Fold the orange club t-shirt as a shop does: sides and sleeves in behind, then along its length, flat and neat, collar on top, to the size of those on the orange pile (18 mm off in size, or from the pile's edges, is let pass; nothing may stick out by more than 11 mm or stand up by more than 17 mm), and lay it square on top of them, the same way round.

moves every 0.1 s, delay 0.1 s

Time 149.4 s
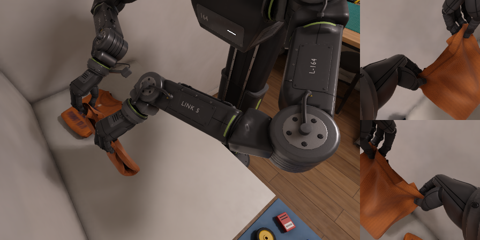C553 R429614353480595478435470430002t513533603i515549605m502547605r489541602l477543592e436577455 L451614324473595487587530540001t514467604i517453606m506453607r489461602l477460592e547571298

B488474460
B486470453
B487472457
B492482472
hold
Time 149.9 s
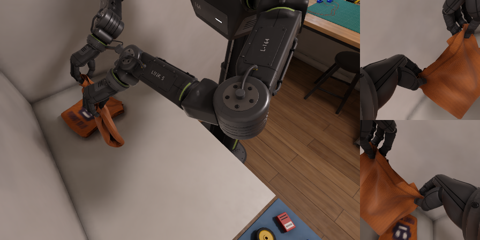C553 R418614387477595480426470440002t513533603i515549605m502547606r489541602l477543592e439577482 L435614355472595490591530527001t514467604i517453606m506453607r489461602l477460592e529571312

hold
hold
hold
hold
hold
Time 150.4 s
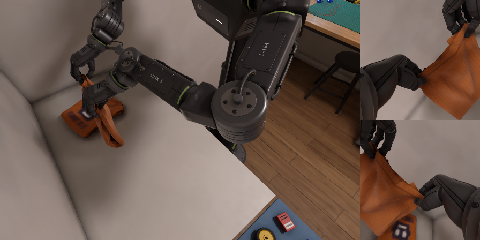C553 R418614385477595482426470440002t513533603i515549605m502547606r489541602l477543592e440577485 L436615353471595492591530527001t515467604i517453606m506453607r489461602l477460592e527571314

hold
hold
hold
hold
hold
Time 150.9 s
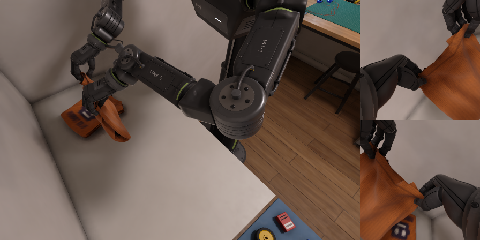C553 R418614386477595481426470440002t513533603i515549605m502547606r489541602l477543592e440577485 L436614354471595491592530527001t515467604i517453606m506453607r489461602l477460592e527571314

hold
hold
hold
hold
hold
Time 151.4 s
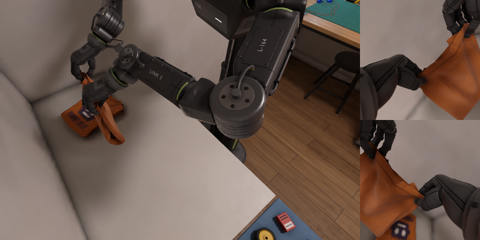C553 R418614387477595481426470440002t513533603i515549605m502547606r489541602l477543592e440577485 L436614354471595491592530527001t515467604i517453606m506453607r489461602l477460592e527571314

hold
hold
hold
hold
hold
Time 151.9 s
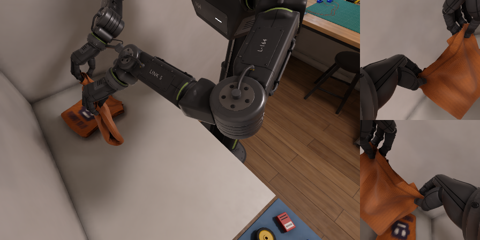C553 R418614387477595481426470440002t513533603i515549605m502547606r489541602l477543592e440577485 L436614354471595491592530527001t515467604i517453606m506453607r489461602l477460592e527571314

hold
hold
hold
hold
hold
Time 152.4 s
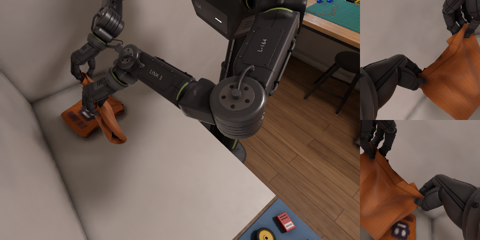C553 R418614387477595481426470440002t513533603i515549605m502547606r489541602l477543592e440577485 L436614354471595491592530527001t515467604i517453606m506453607r489461602l477460592e527571314

hold
hold
hold
hold
hold
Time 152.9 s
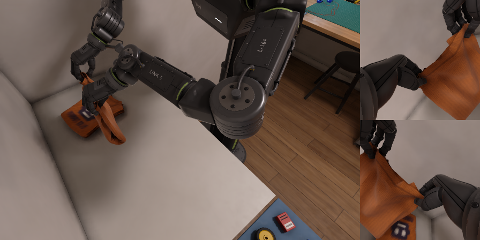C553 R418614387477595481426470440002t513533603i515549605m502547606r489541602l477543592e440577485 L436614354471595491592530527001t515467604i517453606m506453607r489461602l477460592e527571314

R499499501 L499499501
R495500501 L497499502
R491500502500499500500 L493500503500499500500
R487500502500498500500 L489500504500498501500
R483500503499497501500 L486501505
R480500503499497501500 L484500506500497501500
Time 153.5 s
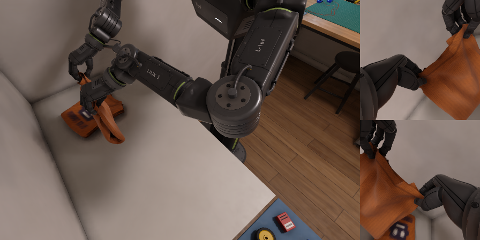C553 R415615387477595481427470439002t513533603i515549605m502547606r489541602l477543592e440576486 L433614355471595491591530528001t514467604i517453606m506453607r489461602l477460592e524572316

R478500503499497501500 L483501505
R477500503 L482500506499497501500
R477501503500497500500 L482501506
R477500503 L482501506499497501500
R478500503499497501500 L482501506
